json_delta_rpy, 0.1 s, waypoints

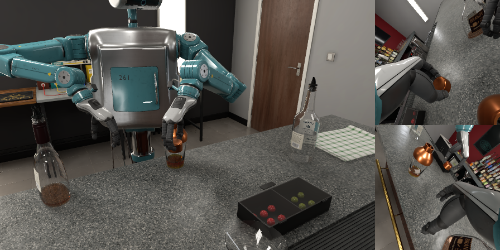R 425 -82 131, 0 0 -100, 59 80 0, 85, tips 15 -3 125, 21 97 126, 4 96 126. L 537 141 159, 1 0 -100, -84 54 -1, 36, tips 16 -20 124, 20 -71 125, 4 -70 125. Base. Camera 1238 104 496, -92 10 -37, 11 99 0

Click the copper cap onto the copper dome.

{"right": {"position": {"x": 0.4, "y": 0.0, "z": 0.2}, "thumb": {"thumb_x": 0.1, "thumb_y": 0.1, "thumb_z": 0.0}, "index": {"index_x": 0.0, "index_y": 0.1, "index_z": 0.0}, "middle": {"middle_x": 0.0, "middle_y": 0.2, "middle_z": 0.0}}, "left": {"position": {"x": -69.6, "y": 7.5, "z": 60.0}, "rotation": {"roll": -0.2, "pitch": 0.7, "yaw": -1.9}, "grip": 0.22, "thumb": {"thumb_x": 2.0, "thumb_y": -41.0, "thumb_z": -16.0}, "index": {"index_x": 0.0, "index_y": 28.6, "index_z": -10.0}, "middle": {"middle_x": 1.2, "middle_y": 15.2, "middle_z": -5.2}}, "base": {"forward": -0.2, "left": 0.6, "turn_left": 0.0}}
